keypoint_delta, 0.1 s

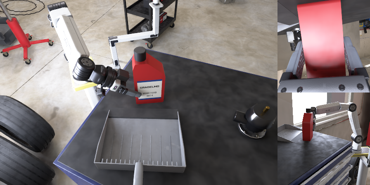R -33 479 432, 83 56 6, -7 0 100, 55. Camera 1805, -4 76 65, 100 5 0

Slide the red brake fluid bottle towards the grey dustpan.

R499500512493500515507500437
